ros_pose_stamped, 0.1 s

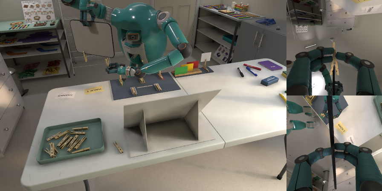R 455 -105 1156, 0 0 -100, 100 7 0, 1, tips 0 -11 129, 12 7 130, -12 7 131. L 445 -26 890, 7 -100 0, 100 7 4, 3, tips 0 12 129, 12 -8 130, -12 -10 130. Base. Camera 1371 710 1451, -73 -38 -57, -44 90 -3
right_pose: {position: {x: 0.4550, y: -0.1045, z: 1.1561}, orientation: {x: 0.683, y: 0.731, z: 0.000, w: 0.003}}
right_gripper: {position: 0.0006}
right_thumb: {thumb_x: 0.0000, thumb_y: -0.0111, thumb_z: 0.1295}
right_index: {index_x: 0.0115, index_y: 0.0067, index_z: 0.1304}
right_middle: {middle_x: -0.0115, middle_y: 0.0065, middle_z: 0.1307}
left_pose: {position: {x: 0.4455, y: -0.0264, z: 0.8898}, orientation: {x: 0.492, y: 0.508, z: -0.470, w: 0.527}}
left_gripper: {position: 0.0034}
left_thumb: {thumb_x: 0.0000, thumb_y: 0.0115, thumb_z: 0.1290}
left_index: {index_x: 0.0115, index_y: -0.0079, index_z: 0.1301}
left_middle: {middle_x: -0.0115, middle_y: -0.0099, middle_z: 0.1304}
base: {forward: 0.0000, left: 0.0000, turn_left: 0.000}

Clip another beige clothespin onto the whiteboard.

right_pose: {position: {x: 0.4549, y: -0.1045, z: 1.1565}, orientation: {x: 0.683, y: 0.731, z: 0.000, w: 0.003}}
right_gripper: {position: 0.0000}
right_thumb: {thumb_x: 0.0000, thumb_y: 0.0059, thumb_z: 0.1175}
right_index: {index_x: 0.0115, index_y: -0.0073, index_z: 0.1213}
right_middle: {middle_x: -0.0115, middle_y: -0.0112, middle_z: 0.1168}
left_pose: {position: {x: 0.4445, y: -0.0268, z: 0.8919}, orientation: {x: 0.493, y: 0.503, z: -0.474, w: 0.528}}
left_gripper: {position: 0.0000}
left_thumb: {thumb_x: 0.0000, thumb_y: -0.0006, thumb_z: 0.1199}
left_index: {index_x: 0.0115, index_y: 0.0003, index_z: 0.1249}
left_middle: {middle_x: -0.0115, middle_y: 0.0012, middle_z: 0.1242}
base: {forward: -0.0001, left: -0.0002, turn_left: 0.000}
